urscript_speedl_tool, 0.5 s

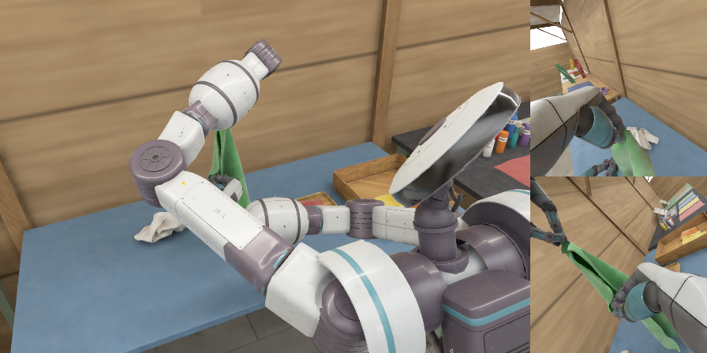R -205 764 1152, -60 18 78, 79 0 61, 0, tips 20 55 153, 31 65 155, 6 60 154. L -165 547 1217, -12 94 32, 99 11 6, 0, tips 19 -52 153, 29 -68 155, 5 -57 153. Base. Camera 1898, -2 55 84, 100 4 0

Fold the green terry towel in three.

speedl(in_tool([0.000, 0.000, 0.000, 0.00, 0.00, 0.00]), a=5) # right
rq_move(255) # right
set_thumb([0.000, 0.000, 0.000]) # right
set_index([0.000, 0.000, 0.000]) # right
set_middle([0.000, 0.000, 0.000]) # right
speedl(in_tool([0.000, 0.000, 0.000, 0.00, 0.00, 0.00]), a=5) # left
rq_move(255) # left
set_thumb([0.000, 0.000, 0.000]) # left
set_index([0.000, 0.000, 0.000]) # left
set_middle([0.000, 0.000, 0.000]) # left
set_base([0.000, 0.000, 0.000])
